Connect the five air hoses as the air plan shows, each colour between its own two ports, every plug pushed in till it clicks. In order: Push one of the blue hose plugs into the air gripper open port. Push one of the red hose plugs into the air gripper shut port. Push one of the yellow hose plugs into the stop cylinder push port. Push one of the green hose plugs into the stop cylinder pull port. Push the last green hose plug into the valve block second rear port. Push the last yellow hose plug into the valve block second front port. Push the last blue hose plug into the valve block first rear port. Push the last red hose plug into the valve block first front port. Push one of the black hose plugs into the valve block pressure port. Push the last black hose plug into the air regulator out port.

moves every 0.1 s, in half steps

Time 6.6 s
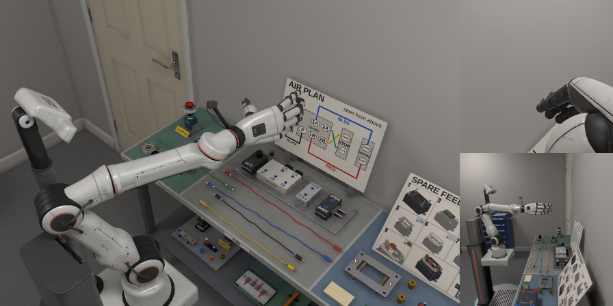C542 R530707539523518596595476482136t521485675i530648677m506649678r482650673l460647646e393713435

hold
Ri499500500m500498500
Ri497500500m500473498r500485502l500497502
Ri494500500m501437479r501441491l502469509
Ri493500499m502424446r502417458l509424494
Rm503448440r503433425l510416454
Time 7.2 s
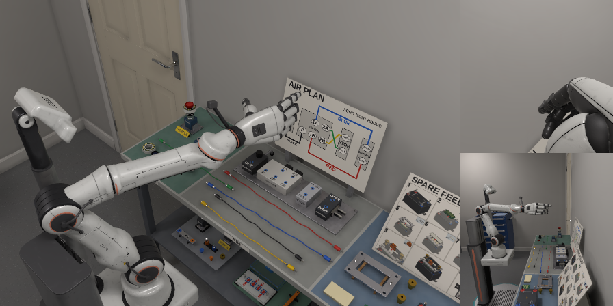C542 R530707539522517596595476482103t521484675i523645677m507571637r484571644l467584648e393713435

Rm502480459r502471437l506449436
Rm501496485l501488453
Rm500499491r501500493l500501482
Rr501500497l500502494
Rr500501498l501501496 B497499500
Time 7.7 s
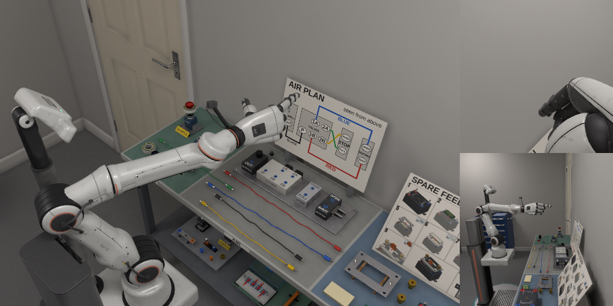C542 R530707539523518596595476482097t521484675i522643678m509562607r486557595l469555588e393713435

Rl501500497 B488495500
Rl501500498 B476489501
B465484501
B456480501
B449477501
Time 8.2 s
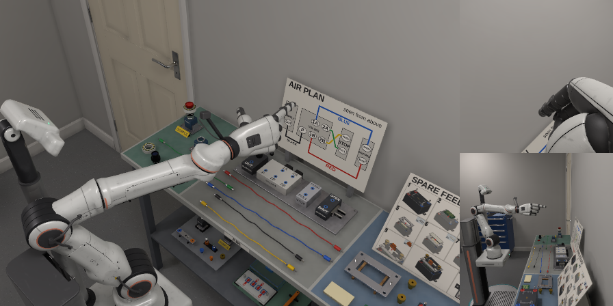C542 R525707524522518596596476482097t521484675i522643678m509562606r486557594l470556585e388713420

B446476502
B444475502
B444475502
B446476501
B454480501
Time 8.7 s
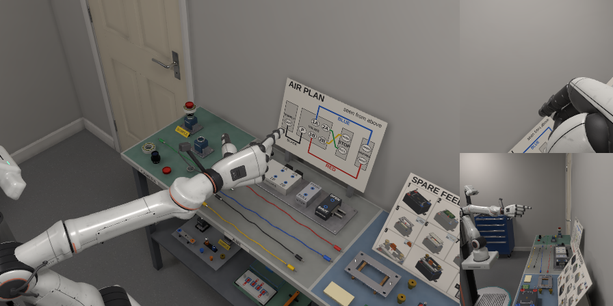C542 R513706493522517596596476483097t521484675i522643678m509562606r486557594l470556585e378713388

B462483501
R502502506 B470487501
B482492501
hold
hold
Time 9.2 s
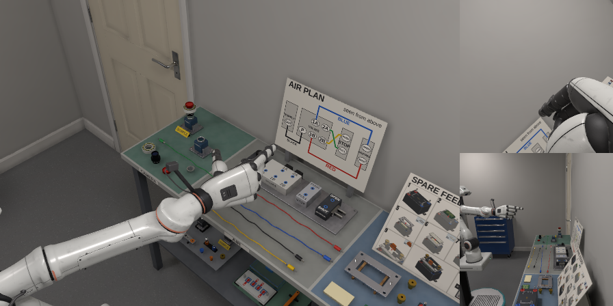C542 R508706479521517596596476483097t521484675i522643678m509562606r486557594l470556585e373713374

hold
hold
hold
hold
R501502502i500501500
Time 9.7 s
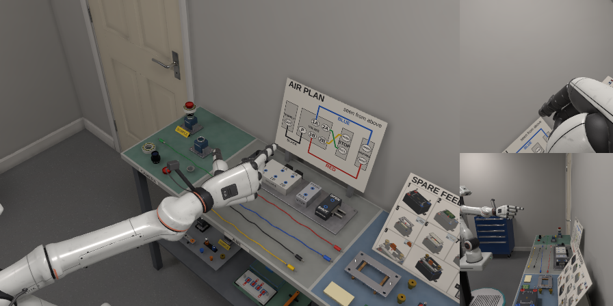C542 R509707480521518596596476483097t521484675i522643678m509562606r486557594l470556585e373713375

R500510515496496500500t500506501i500496500
R499522535489492500500t500511501i500490500
R498534555486488501500t500514501i500488500
R497542568483484500500t500513500i500489500
R494550578479482502500t500512500i500488500
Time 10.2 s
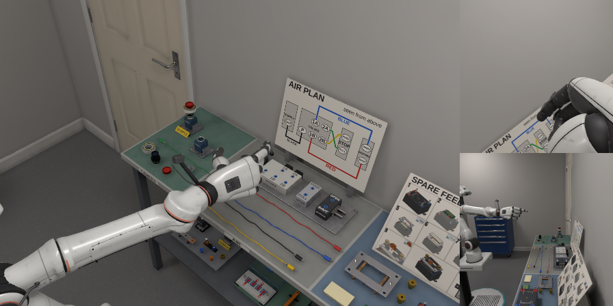C542 R508714491513528595597475494074t522500677i522630678m509562606r486557594l470556585e381710376

R491556581477480501500t500512500i500489500
R489558580477480501500t500513500i500489500
R488562578477480501500t500511500i500488494
R485564575476480499500t500509498i500488488
R482568574478480498500t500509492i501489480
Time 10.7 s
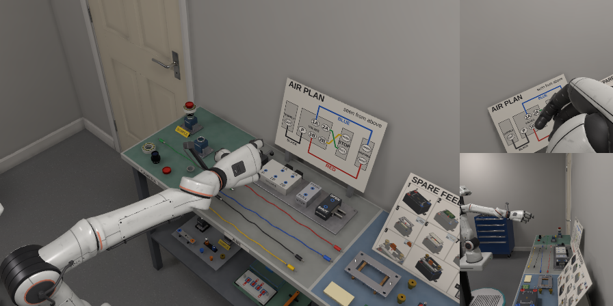C542 R504732513496549587596477517045t522519676i522608671m509562606r486557594l470556585e397705384

R479568571478482498500t501510484i502490485
R477570567478482498500t500506487i502490492
R476570563478482498500t500504490i501490498
R475576562478482498500t501507493i500495500
R472576560477484496500t502512494i500497500
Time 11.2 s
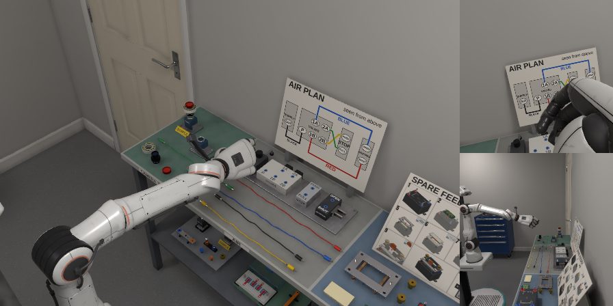C542 R498753531482567572591482538025t523531658i524593657m509561605r486557594l470556585e411703395

R471576557477484496500i500498500
R468576554478484494500t500500501i500499500
R467580552478484494500t500499499i501494498m500500498r500500498l500500498
R466580550478482494500t500500499i500499500m500501500r500499500l501500500
R467582547478482494500i500499500r500500501l501500500
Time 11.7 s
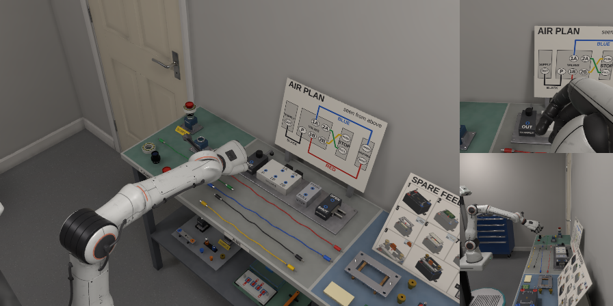C542 R489776546476582552582489556016t524538654i525589656m509561604r486557593l470556584e420706409

R466584544477484492500t501507498i501496498m500500498r500500498l500500498
R462584541477484492500t501503501i500501500m500500501r500501500l500500501
R462586539478484489500t500502500i500499499m500500501l500500501
R465586537480484488500t500499501i499503501r500500502
R466588533480486488500
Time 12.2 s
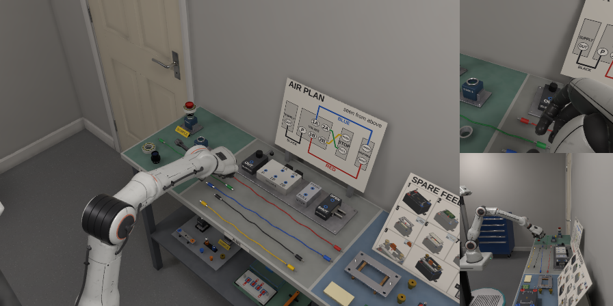C542 R479801557477593529571496570012t524542654i525590656m509562605r486557594l470556585e427712426

R469590530483486490500
R478584520488490492500
R487578510494494496500
R494558502499498498500
R499542496
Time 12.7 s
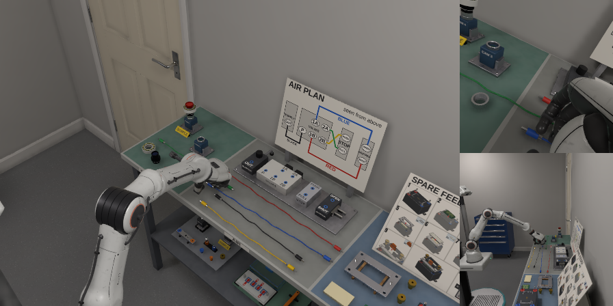C542 R474824562480597516565501576013t524542654i525591656m509562605r486557594l470556585e430718438

R500520496
hold
hold
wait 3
R501496497
R500496496
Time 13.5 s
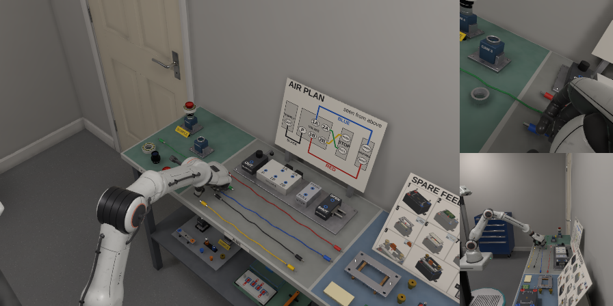C542 R474827562481597517565500576013t524542654i525591656m509562605r486557594l470556585e430719439

R500496496
hold
hold
R503492503504500505500
R507488508508502510500
R513488510511502513500
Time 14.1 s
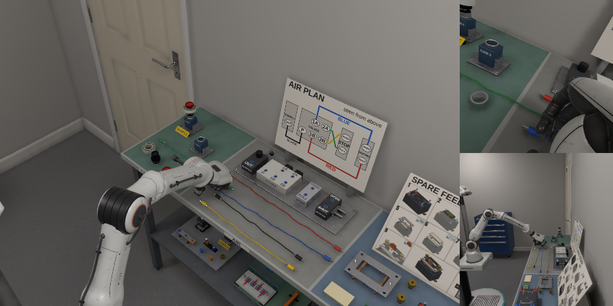C542 R475825563477595520566500575013t524542654i525591656m509562605r486557594l470556585e431719439

R511492513512502515500
R511496511511500513500
R507500506511500511500
R503500503
R502498499
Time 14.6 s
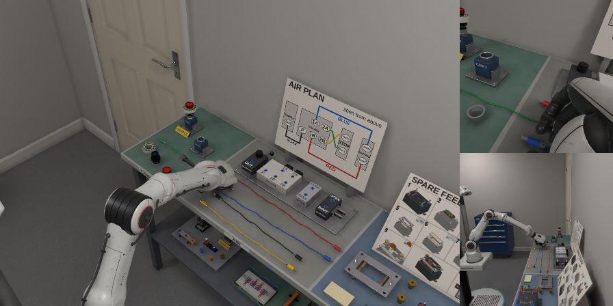C542 R477825566468591528566500575013t524542654i525591656m509562605r486557594l470556585e434721440

hold
hold
hold
R502502499500502500500
R503506501
R503508501500502500500
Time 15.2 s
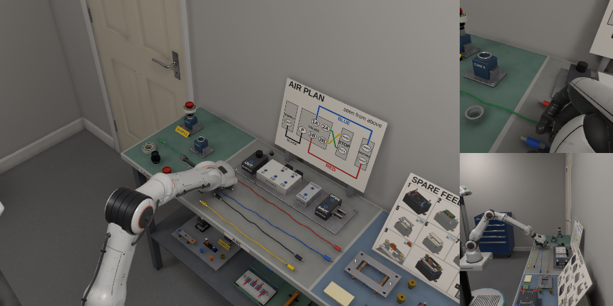C542 R477826566469591528567500574013t524542654i525591656m509562605r486557594l470556585e434721440

R503508501
R503508501
R503508503
R505506502
R504508500
